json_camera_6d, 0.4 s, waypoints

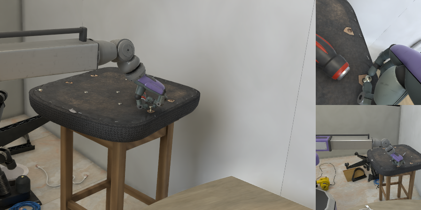R -23 16 1605, -8 92 39, 97 -2 26, 0, tips 17 33 104, 19 62 104, 7 34 78, -8 30 71, -17 31 62. Camera 783, 7 -93 -35
{"arm": {"position": [-0.023, 0.016, 1.605], "rotation": [-0.247, -0.402, 0.882, 0.965, -0.024, 0.260], "gripper": 0.000, "thumb": [0.017, 0.033, 0.104], "index": [0.019, 0.062, 0.104], "middle": [0.007, 0.034, 0.078], "ring": [-0.008, 0.030, 0.071], "little": [-0.017, 0.031, 0.062]}}

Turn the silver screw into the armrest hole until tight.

{"arm": {"position": [-0.019, 0.016, 1.606], "rotation": [-0.938, -0.058, 0.341, 0.342, -0.305, 0.889], "gripper": 0.002, "thumb": [0.017, 0.032, 0.104], "index": [0.019, 0.064, 0.104], "middle": [0.007, 0.035, 0.083], "ring": [-0.008, 0.031, 0.074], "little": [-0.018, 0.032, 0.066]}}
